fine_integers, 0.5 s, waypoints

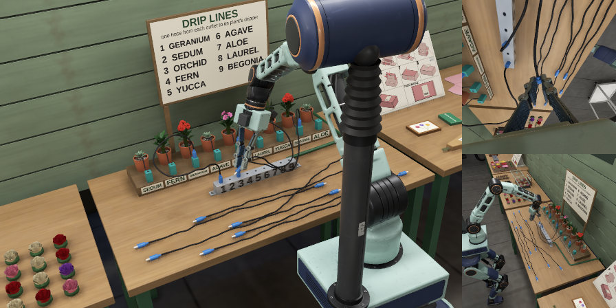R 534 128 159, -10 35 -93, -88 -46 -8, 12. Base. Camera -688 583 984, 81 -28 -52, -37 -93 -8
53441,12810,15901,-24622,14631,3893,1250,0,0,0

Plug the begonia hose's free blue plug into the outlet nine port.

52336,4638,19901,-29488,9511,-1485,1,-4,2,0
